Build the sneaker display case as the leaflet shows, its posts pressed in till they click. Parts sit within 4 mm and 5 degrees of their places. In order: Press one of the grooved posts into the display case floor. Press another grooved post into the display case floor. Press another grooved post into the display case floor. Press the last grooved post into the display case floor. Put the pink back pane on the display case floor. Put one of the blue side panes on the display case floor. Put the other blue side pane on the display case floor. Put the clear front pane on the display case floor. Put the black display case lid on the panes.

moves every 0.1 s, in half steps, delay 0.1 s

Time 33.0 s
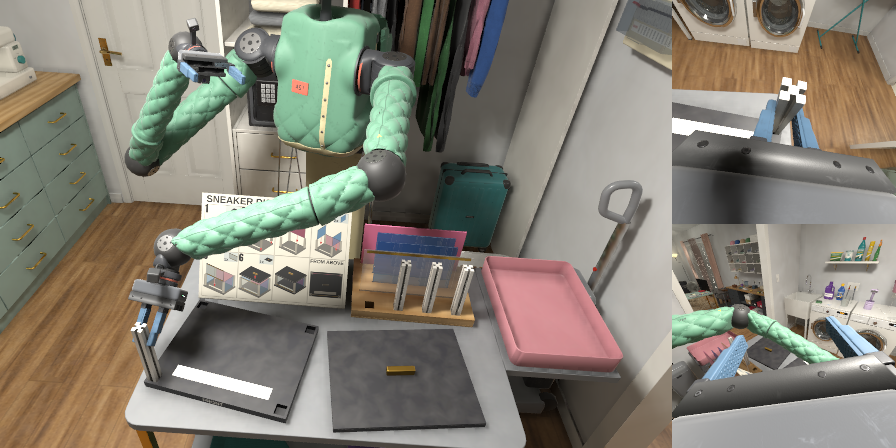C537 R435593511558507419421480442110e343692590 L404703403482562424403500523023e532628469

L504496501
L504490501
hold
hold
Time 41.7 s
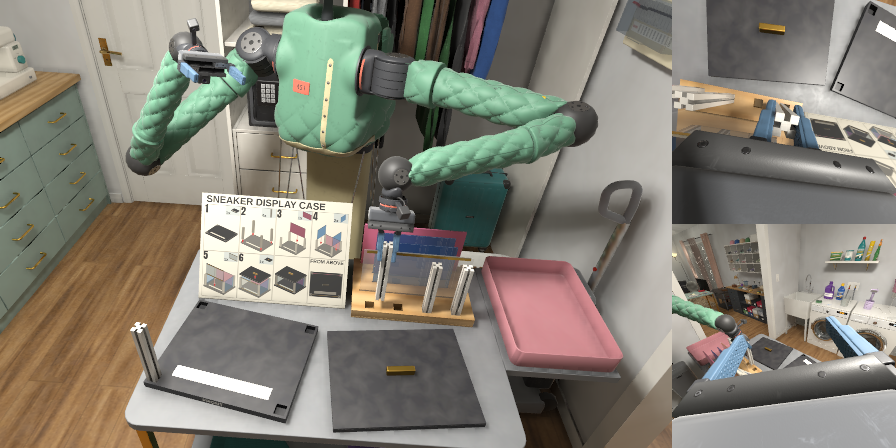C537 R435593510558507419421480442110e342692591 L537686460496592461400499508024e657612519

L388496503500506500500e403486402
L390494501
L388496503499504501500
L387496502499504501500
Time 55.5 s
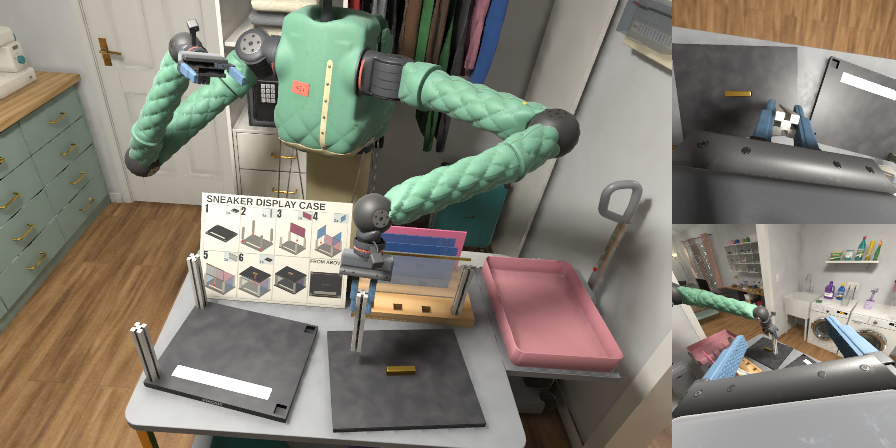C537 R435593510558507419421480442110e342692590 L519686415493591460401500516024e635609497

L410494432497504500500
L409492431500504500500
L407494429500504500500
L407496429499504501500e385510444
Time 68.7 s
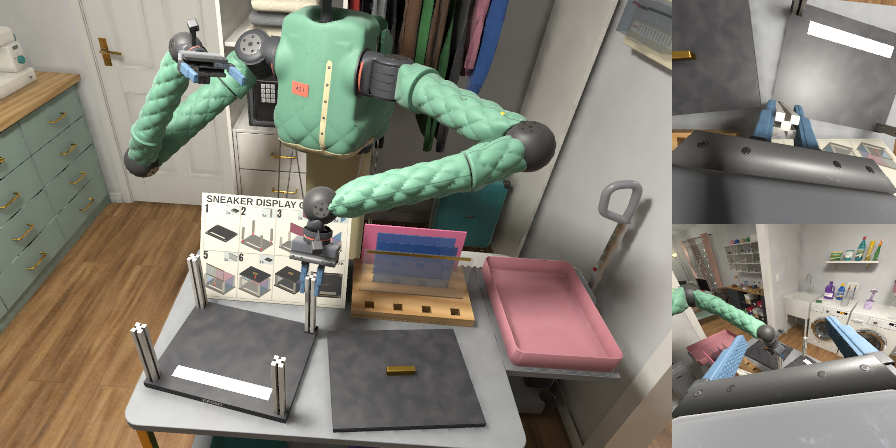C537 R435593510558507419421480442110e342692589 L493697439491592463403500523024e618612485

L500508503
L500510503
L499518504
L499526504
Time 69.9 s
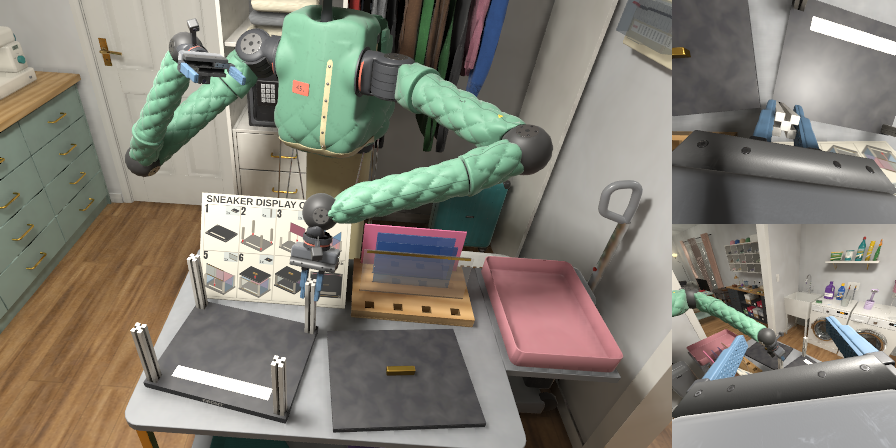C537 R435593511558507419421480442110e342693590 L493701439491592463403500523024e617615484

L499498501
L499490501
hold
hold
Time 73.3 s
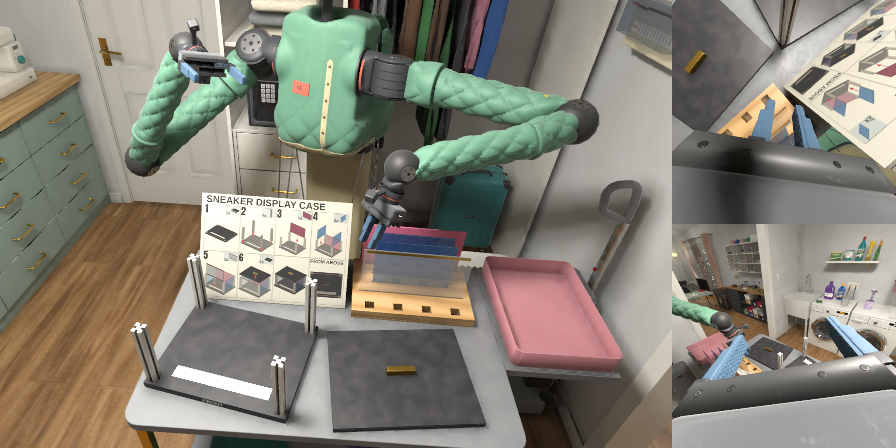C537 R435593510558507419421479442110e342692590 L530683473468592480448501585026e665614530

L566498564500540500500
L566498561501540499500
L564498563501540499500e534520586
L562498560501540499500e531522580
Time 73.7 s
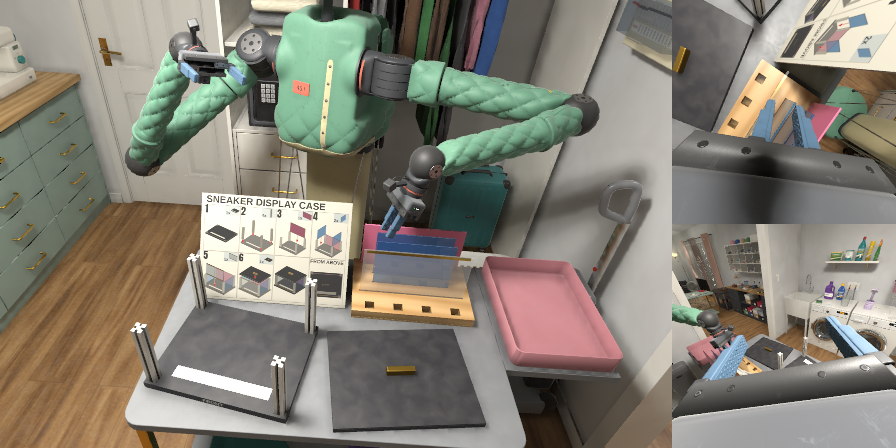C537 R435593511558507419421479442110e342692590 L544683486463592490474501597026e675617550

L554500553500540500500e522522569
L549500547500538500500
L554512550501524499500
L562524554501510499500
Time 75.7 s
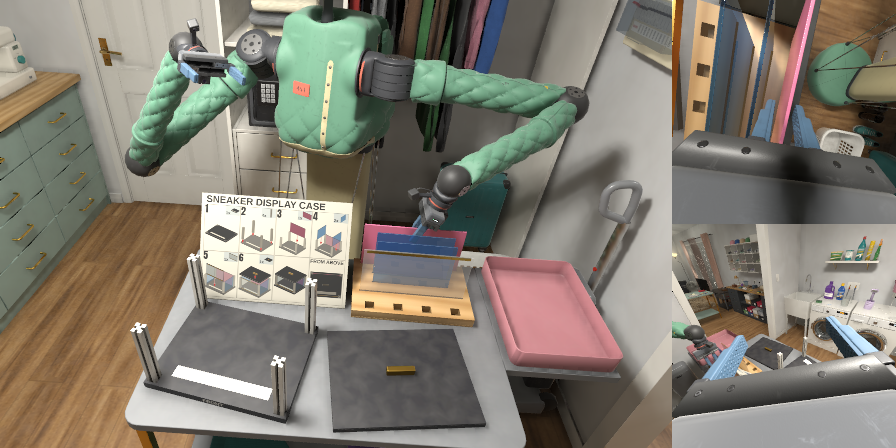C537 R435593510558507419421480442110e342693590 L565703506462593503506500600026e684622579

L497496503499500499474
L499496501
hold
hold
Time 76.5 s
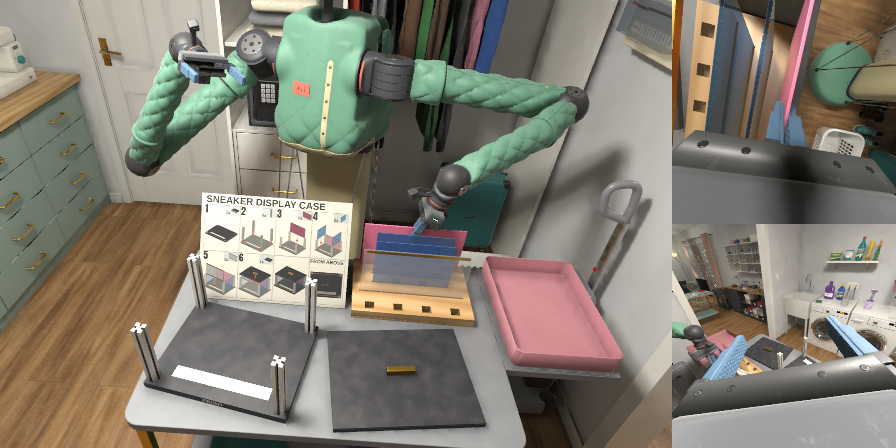C537 R435593510558507419421480442110e342693590 L565701506463593502506500600004e684622580

L499396501e502514513
L499386501
L500382503
L499386504e498504490
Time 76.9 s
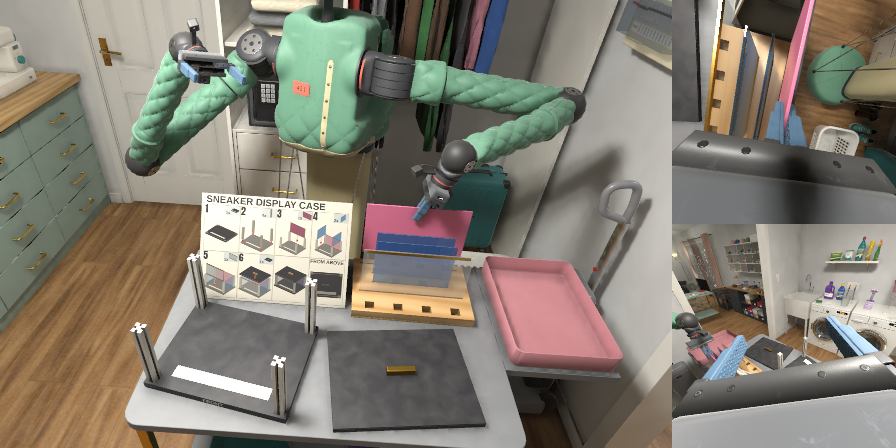C537 R435593511558507419421480442110e342693590 L565682506463593502506500600004e684624584

L497382503e497508480
L497380500e495504470
L499382501e495496468
L494382500e495488459
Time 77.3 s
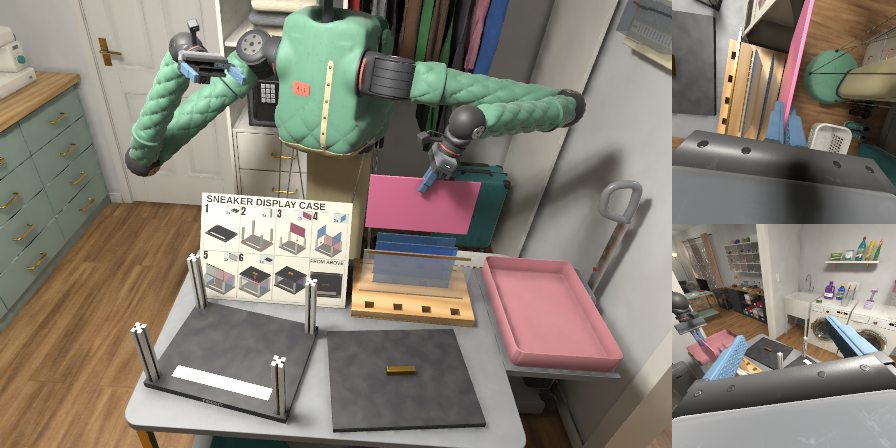C537 R435593510558507419421480442110e342693590 L565659506463593502506500600004e684626582

L487386499e491484444
L466396486500502500500e482472413
L442416474e474458389
L417448462500504500500
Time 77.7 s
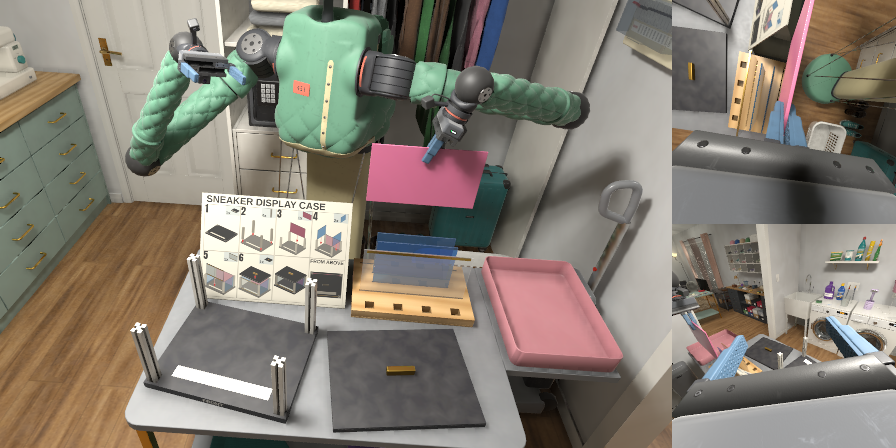C537 R435593511558507419421479442110e342693590 L563636505463593502506500600004e682623571

L400476456501506501500
L398488453499506501500
L399496455499504501500e442450385
L400496456499504501500
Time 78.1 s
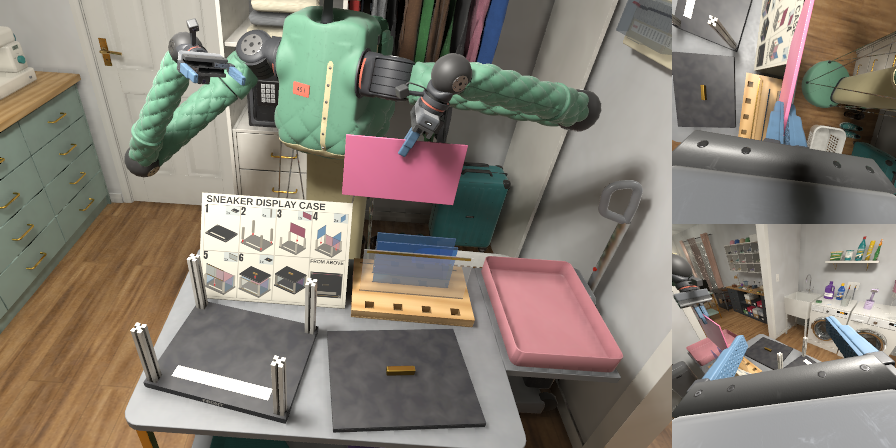C537 R435593510558507419421480442110e342693589 L544629495463593504510500599004e673613546

L398494456500504500500
L398498453500504500500
L396498452500504500500
L399498452497504500500e417464405
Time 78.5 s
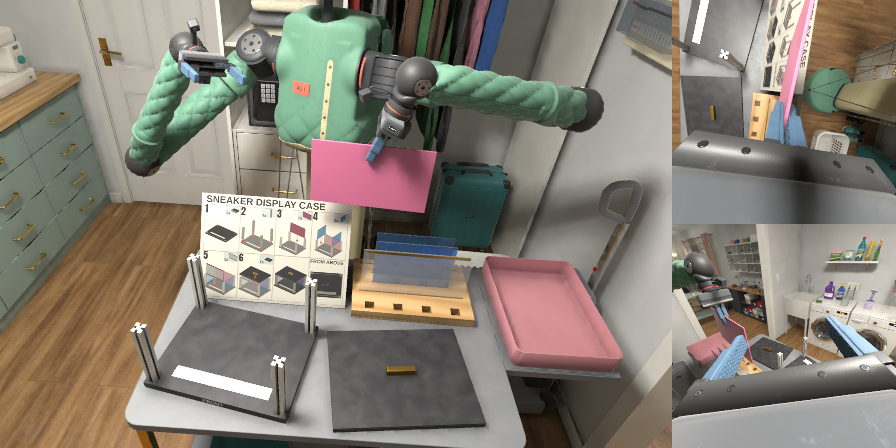C537 R435593511558507419421479442110e342693590 L523629485463593505513499599004e659603523

L396496452497504500500e410464406
L398494453499504501500e408470414
L398496453500504500500e401476415
L399498452500504500500e403480422
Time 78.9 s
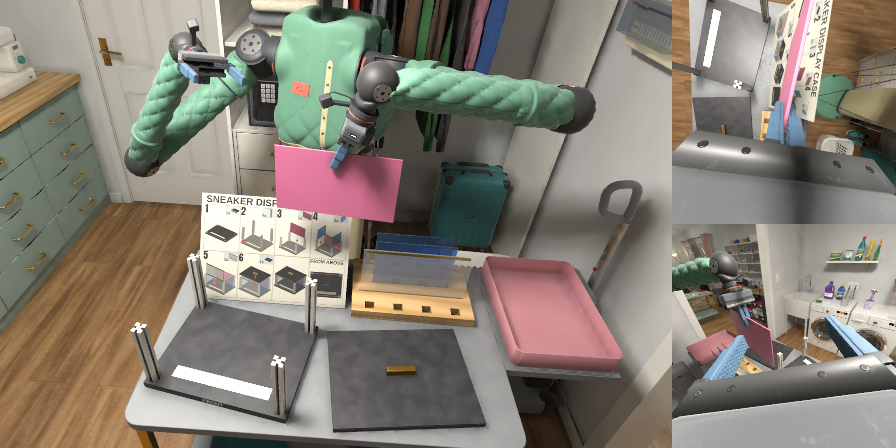C537 R435593510558507419421480442110e342692590 L501629475463593506516500599004e642596505

L397498450499506501500e399484426
L397498450499506501500e396484432
L400502453497504500500
L407514457497504500500
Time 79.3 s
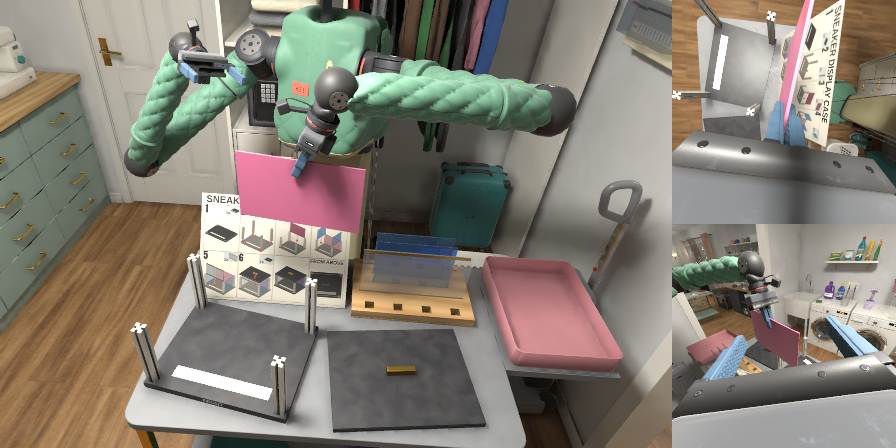C537 R435593510558507419421480442110e342692589 L480629464463593508520499598004e622592490

L415528462499506501500
L427544466
L442558471
L457570478e447526474
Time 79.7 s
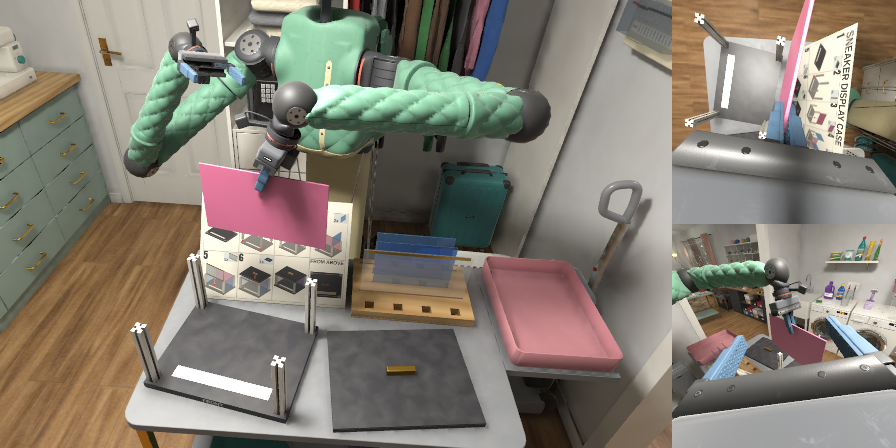C537 R435593510558507419421480442110e342692589 L462635456463593509524500597004e605593481

L470576485
L484562493
L494546497
L500522500
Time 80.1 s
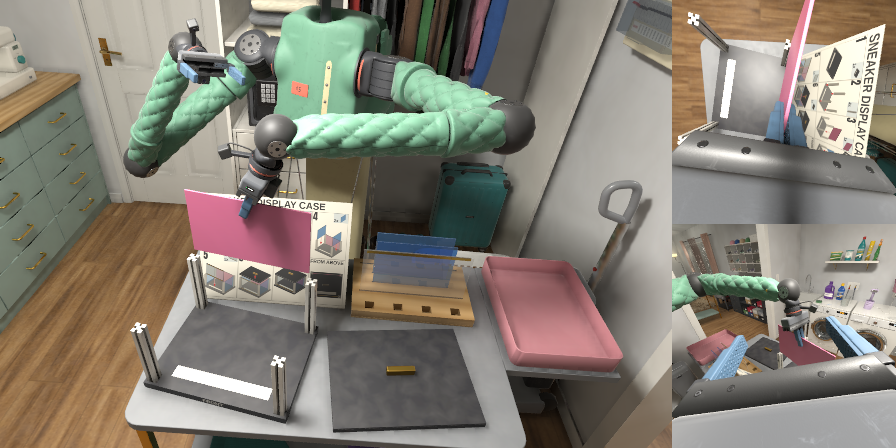C537 R435593510558507419421480442110e342692589 L454650452463593509523500597004e598598477

L501504501
hold
hold
L500500503501500499500
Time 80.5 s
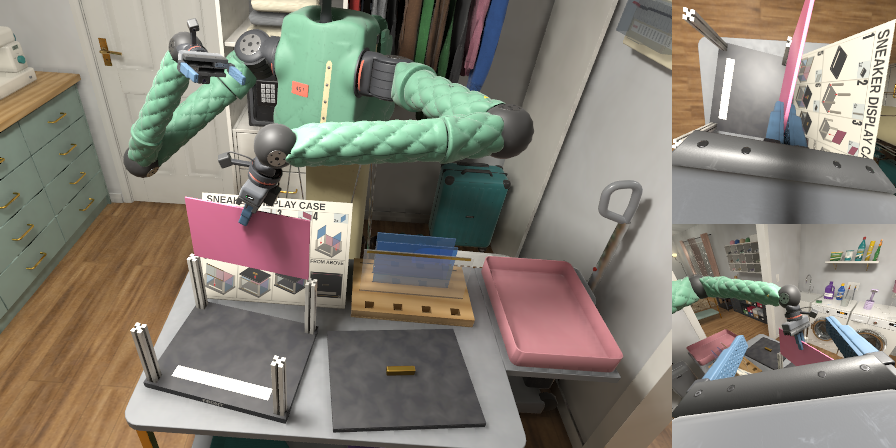C537 R435593511558507419421480442110e342692589 L454654452463593509523500597004e598600477

L499504504
L500504503
L500504503
L500510503
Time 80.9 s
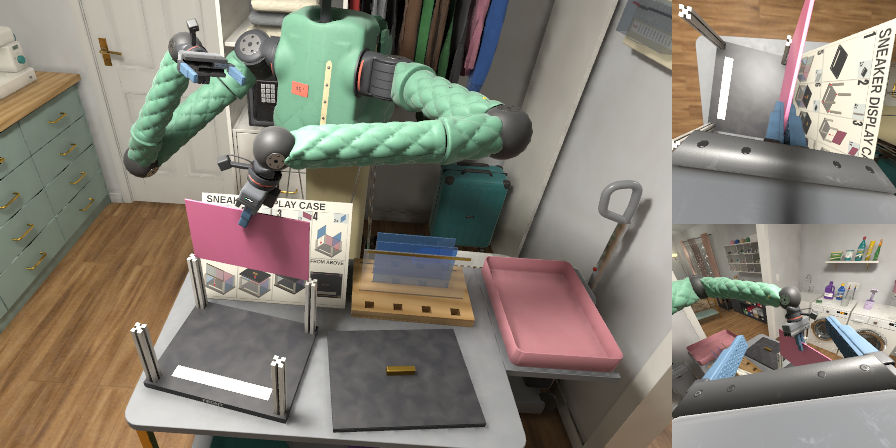C537 R435593510558507419421480442110e342692589 L454655452464593509523500597004e597600477

L500514503
L500510503
hold
hold
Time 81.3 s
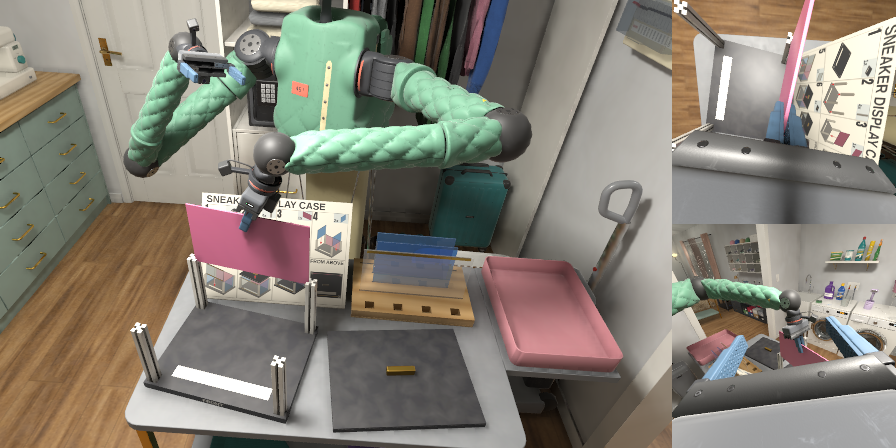C537 R435593510558507419421480442110e342692589 L454658452464593509523499597004e597602476

hold
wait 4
L500514503
L499538504
L500564503499500499500e486532492
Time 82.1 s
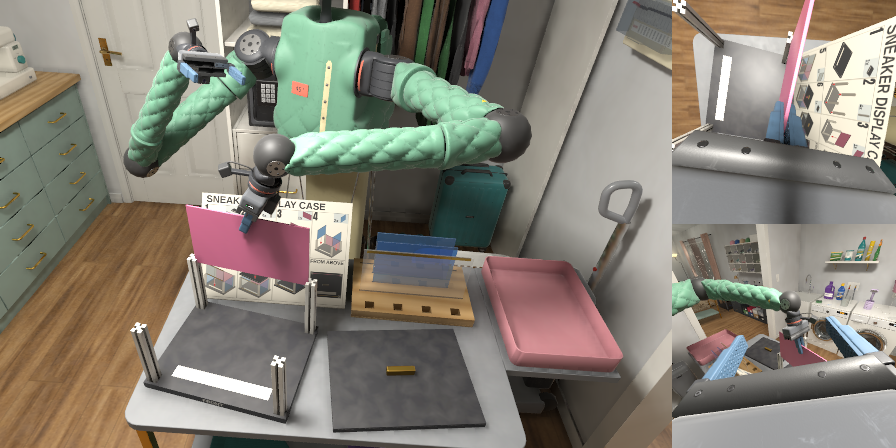C537 R435593511558507419421480442110e342692589 L454660452464593509523500597004e597602476

L500580503e486536492
L500590503e483540492
L501590504e483548492
L500588503e483548492
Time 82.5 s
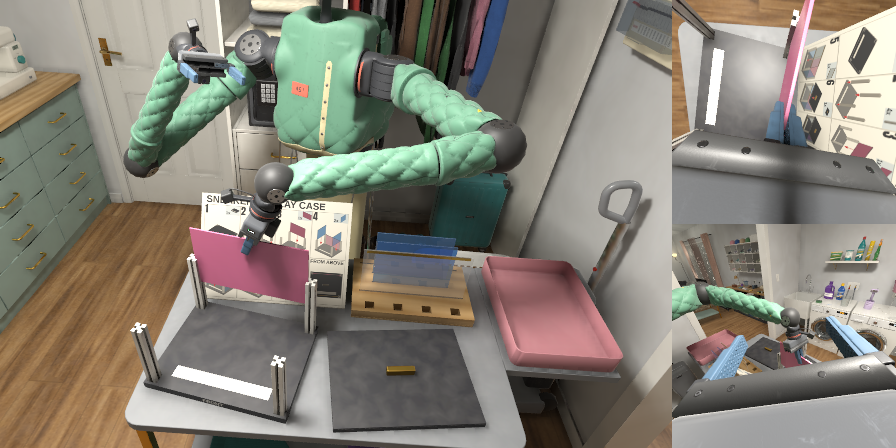C537 R435593510558507419421480442110e342692589 L454678452464593509523500597004e596608475

L500582503e480540492
L501572504
L500554503
L500536503
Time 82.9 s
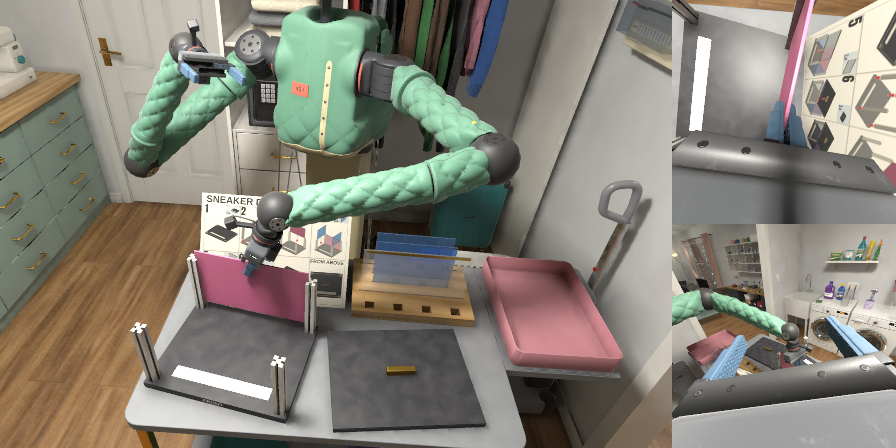C537 R435593510558507419421480442110e342692589 L454695452464593509523500597004e595616475

L500524503
L500510503
L500500503
hold
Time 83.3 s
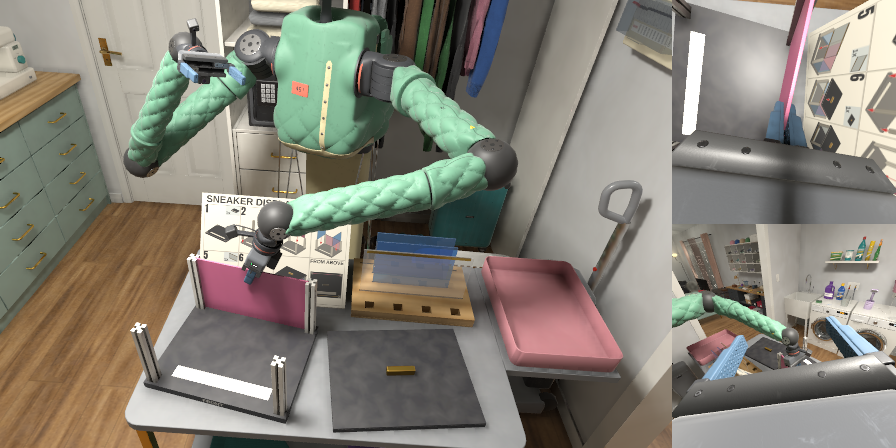C537 R435593510558507419421480442110e342692589 L454700452464593509523500597004e594619475

hold
L500498503500500500522
hold
hold
hold
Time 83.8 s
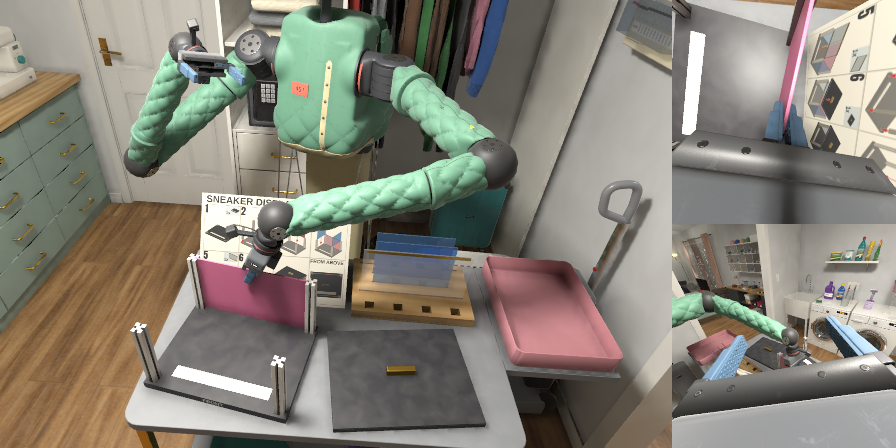C537 R435593511558507419421480442110e342692589 L454700452464593509523500597016e594619475

L500494503
L500474503
L503448503
L509424506
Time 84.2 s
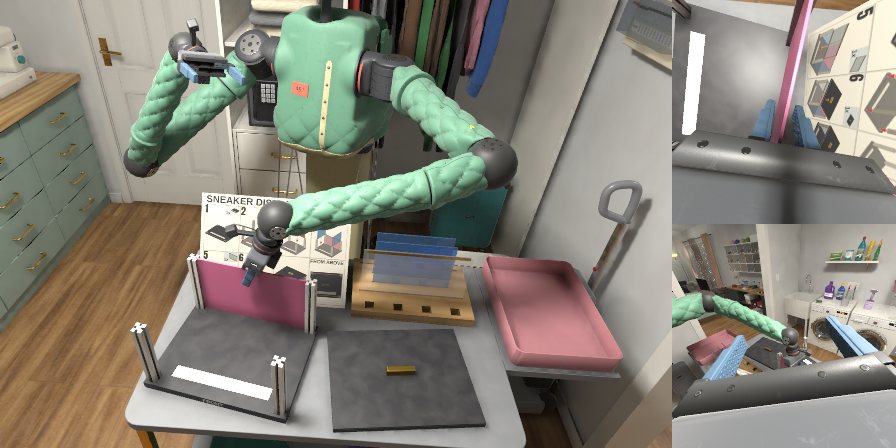C537 R435593510558507419421480442110e342692589 L454698452464593509523500597026e595619475

L520416511e514464505
L550436523500498500500
L580464533500496500500
L600488541500494500500
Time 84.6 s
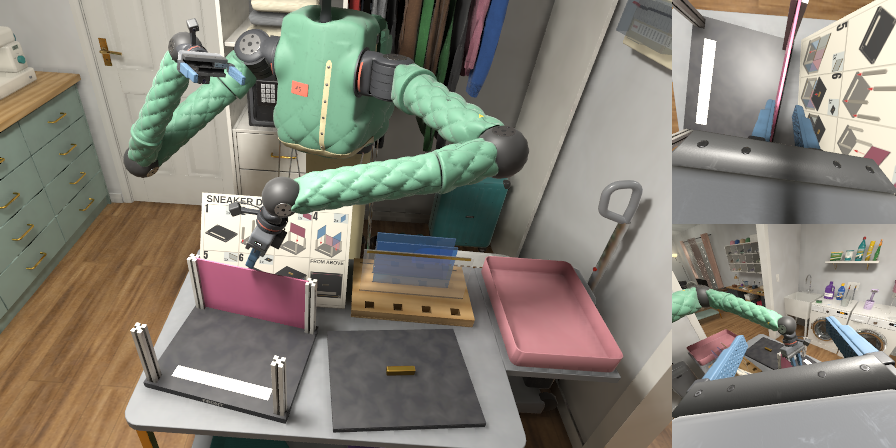C537 R435593510558507419421480442110e342692589 L459684454464593508523500597026e601611477

L608494544500494500500
L608498547500496500500
L604500545500496500500e590506557
L602498544500496500500e589502561
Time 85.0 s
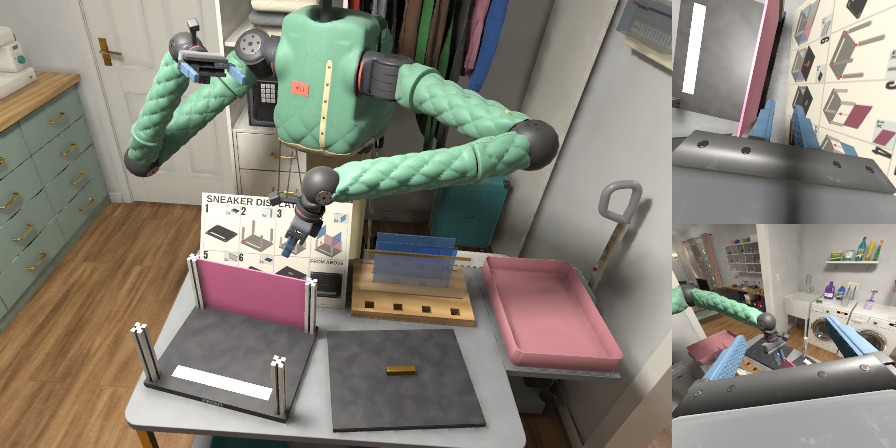C537 R435593511558507419421479442110e342692590 L480682462463593506519501598026e622612488

Re503504503 L602498544500494500500
L604496545
L604502548500496500500e586510581
L602494544500494500500e580504584
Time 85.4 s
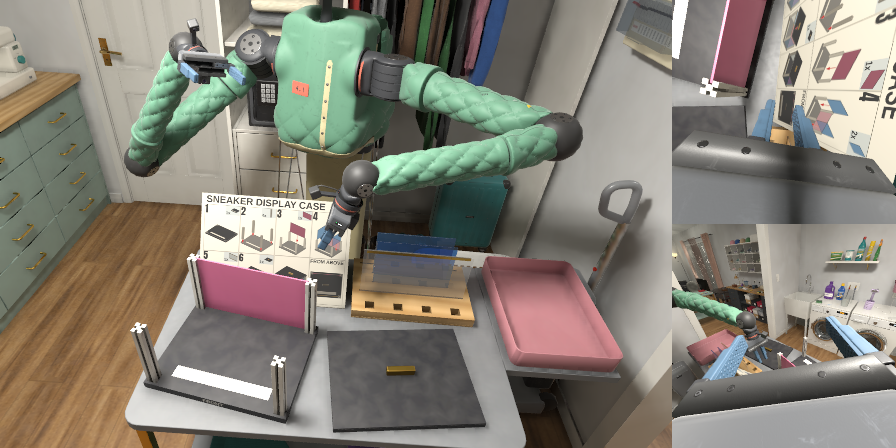C537 R435594511558507419421480442110e342693590 L502683471462593505515501599026e643614504

L604496545500494500500e579506594
L604498545500496500500
L604498545500496500500
L604496545500494500500
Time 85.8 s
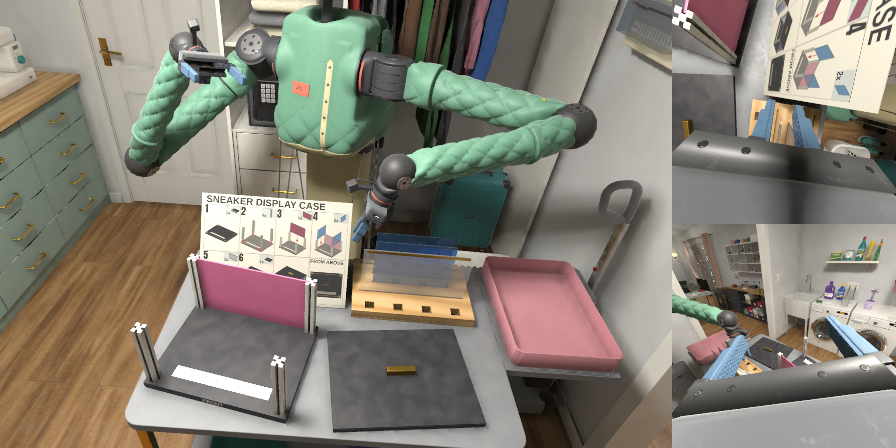C537 R435593511558507419421479442110e342693590 L524683480461592503512502599026e662615525

L604498545500494500500
L604500545500494500500
L602502544
L597512541500496500500
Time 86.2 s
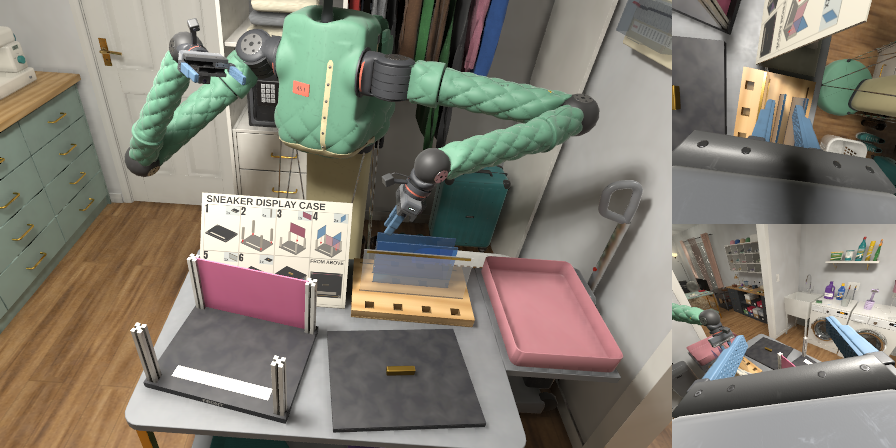C537 R435593511558507419421479442110e342693590 L546683489461592501507502600026e676617552

L584522537e528510600
L564526529501500499500e519512572
L543522519
L520512511
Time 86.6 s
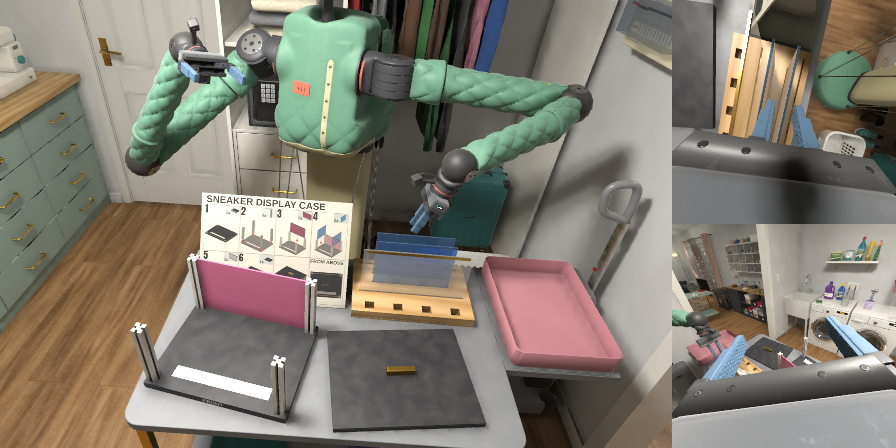C537 R435593511558507419421479442110e342693590 L564687497461592500506502600026e683619575

L506504506
hold
hold
L496514501
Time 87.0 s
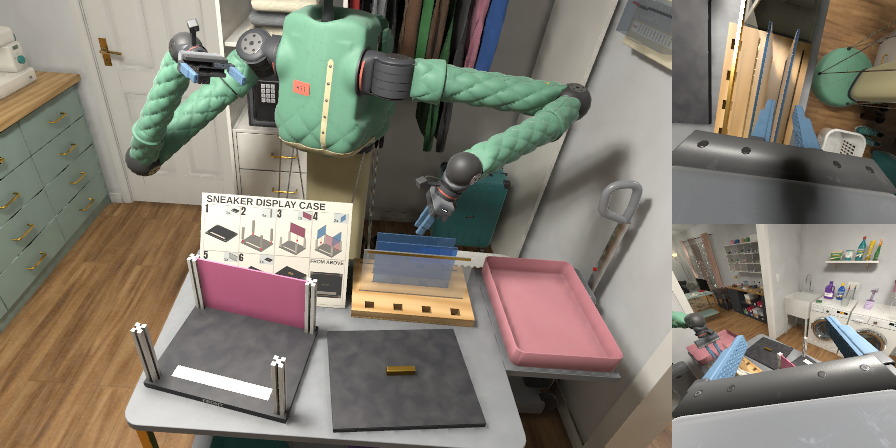C537 R435593510558507419421480442110e342693590 L567689497461592501506502600026e684619578

L493534502499500501500
L490548502
L492550500
L492544500
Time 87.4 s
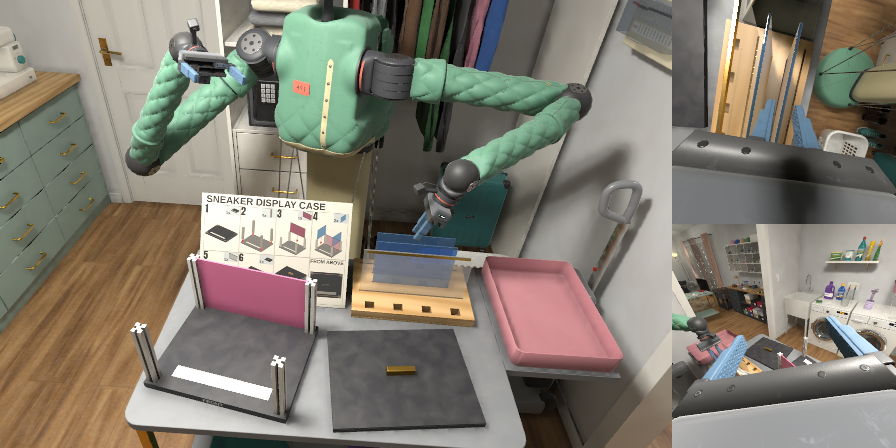C537 R435593511558507419421480442110e342693590 L566695497460592500506502600026e683619575

L493532502
L496514504
L499502504
hold
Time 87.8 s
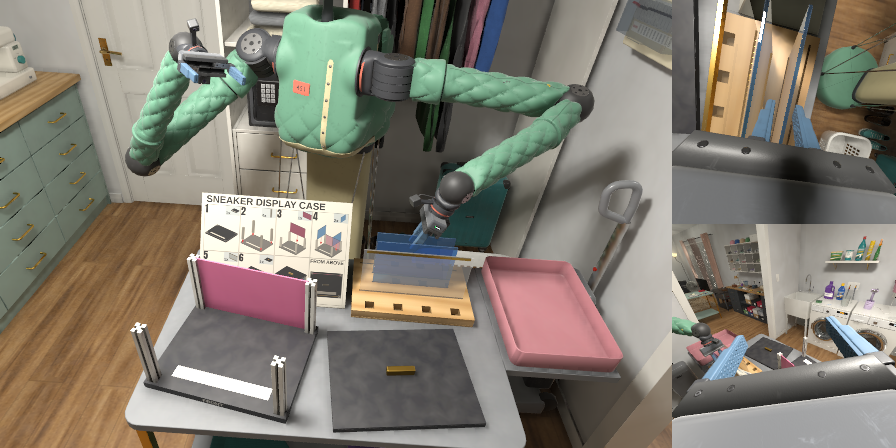C537 R435593510558507419421480442110e342693590 L564703497460592501506502600026e682618572

L499496501499500499474
hold
L499496501500500500500
hold
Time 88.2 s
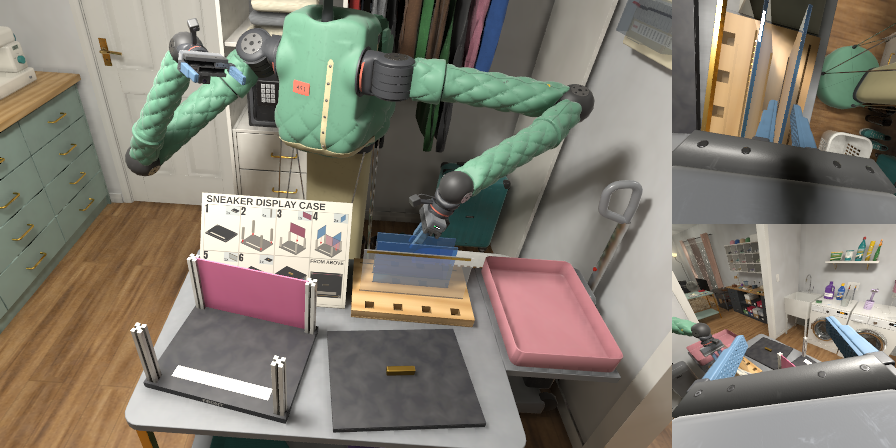C537 R435593511558507419421479442110e342693590 L564703497461592500506503600009e682618571

L500492503
L499472504
L499446504e502504507
L499414504e503508514
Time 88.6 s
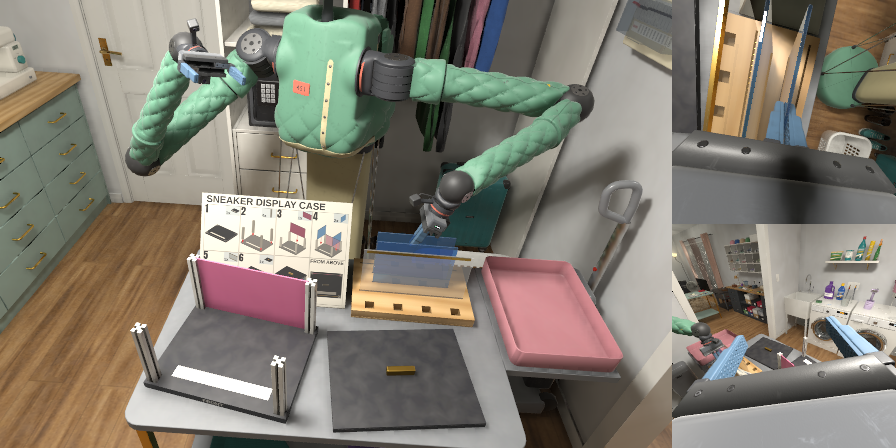C537 R435593510558507419421480442110e342693590 L564701497461592500506502600004e682618572

L499392501e504510515
L494380500e501508504
L491378497
L481384490
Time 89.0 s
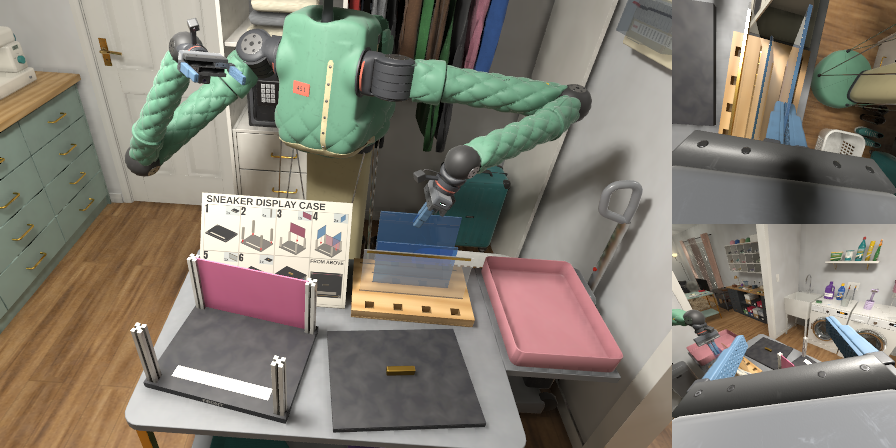C537 R435593511558507419421479442110e342693590 L564681497461592500506502600004e683620576

L470388482
L453400471500496500500
L436412463500488500500
L422432454500476500500
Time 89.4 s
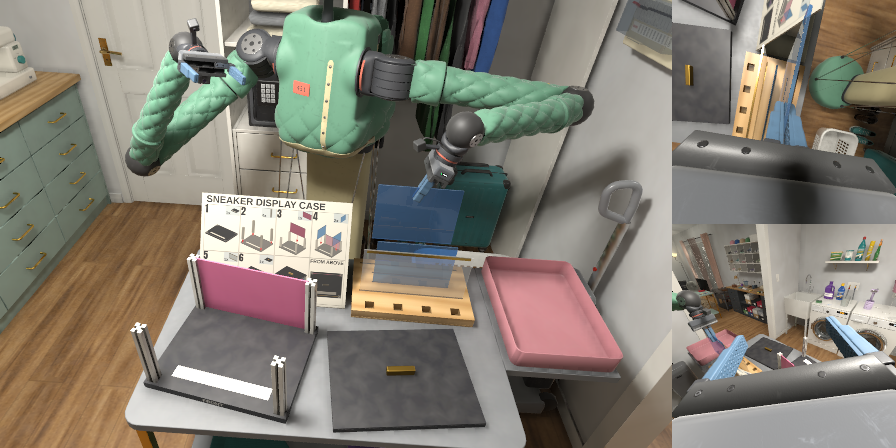C537 R435593510558507419421480442110e342693590 L559659493461592500505502600004e681618568

L417452450499468501500
L420468450499470501500
L430482457500476500500
L440492464500482500500
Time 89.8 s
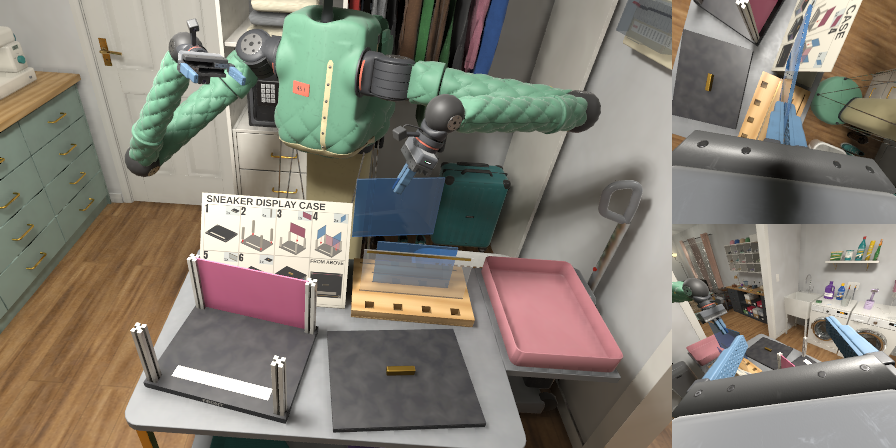C537 R435593510558507419421480442110e342693590 L543648482462592493486502599004e674614546

L443496467499484501500
Re506504497 L433496460499480501500e449480417
L416494452500476500500e434476399
L402494446500474500500e418472389
